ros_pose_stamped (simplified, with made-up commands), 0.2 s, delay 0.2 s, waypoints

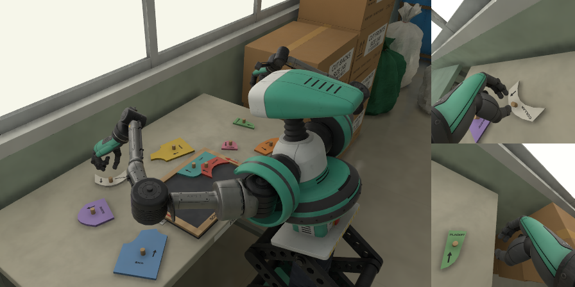R 481 -432 127, 0 0 -100, 94 -35 0, 23, tips 15 28 125, 23 65 125, 6 66 126, -10 40 66, -22 39 59. L 637 291 76, 0 0 -100, -77 -64 0, 22, tips 15 -28 124, 24 -65 125, 7 -65 125, -10 -40 66, -21 -39 60. Base. Camera -286 948 891, 49 -68 -55, -81 -59 1
right_pose: {position: {x: 0.4815, y: -0.4316, z: 0.1268}, orientation: {x: -0.821, y: -0.572, z: -0.001, w: 0.002}}
right_gripper: {position: 0.0226}
right_thumb: {thumb_x: 0.0150, thumb_y: 0.0278, thumb_z: 0.1246}
right_index: {index_x: 0.0234, index_y: 0.0652, index_z: 0.1254}
right_middle: {middle_x: 0.0063, middle_y: 0.0656, middle_z: 0.1256}
right_ring: {ring_x: -0.0097, ring_y: 0.0405, ring_z: 0.0659}
right_little: {little_x: -0.0216, little_y: 0.0386, little_z: 0.0592}
left_pose: {position: {x: 0.6372, y: 0.2907, z: 0.0763}, orientation: {x: -0.905, y: 0.426, z: -0.002, w: 0.002}}
left_gripper: {position: 0.0219}
left_thumb: {thumb_x: 0.0153, thumb_y: -0.0282, thumb_z: 0.1241}
left_index: {index_x: 0.0238, index_y: -0.0651, index_z: 0.1251}
left_middle: {middle_x: 0.0066, middle_y: -0.0653, middle_z: 0.1250}
left_ring: {ring_x: -0.0101, ring_y: -0.0404, ring_z: 0.0661}
left_little: {little_x: -0.0210, little_y: -0.0387, little_z: 0.0599}
base: {forward: 0.0000, left: 0.0000, turn_left: 0.000}

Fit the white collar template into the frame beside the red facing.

right_pose: {position: {x: 0.4824, y: -0.4308, z: 0.1268}, orientation: {x: -0.820, y: -0.572, z: -0.001, w: 0.002}}
right_gripper: {position: 0.0228}
right_thumb: {thumb_x: 0.0149, thumb_y: 0.0279, thumb_z: 0.1246}
right_index: {index_x: 0.0243, index_y: 0.0656, index_z: 0.1254}
right_middle: {middle_x: 0.0063, middle_y: 0.0658, middle_z: 0.1256}
right_ring: {ring_x: -0.0098, ring_y: 0.0407, ring_z: 0.0652}
right_little: {little_x: -0.0211, little_y: 0.0393, little_z: 0.0590}
left_pose: {position: {x: 0.6372, y: 0.2907, z: 0.0303}, orientation: {x: -0.904, y: 0.427, z: -0.001, w: 0.000}}
left_gripper: {position: 0.0128}
left_thumb: {thumb_x: 0.0153, thumb_y: -0.0322, thumb_z: 0.1241}
left_index: {index_x: 0.0238, index_y: -0.0611, index_z: 0.1251}
left_middle: {middle_x: 0.0066, middle_y: -0.0593, middle_z: 0.1251}
left_ring: {ring_x: -0.0102, ring_y: -0.0404, ring_z: 0.0651}
left_little: {little_x: -0.0207, little_y: -0.0386, little_z: 0.0599}
base: {forward: 0.0004, left: -0.0002, turn_left: 0.000}
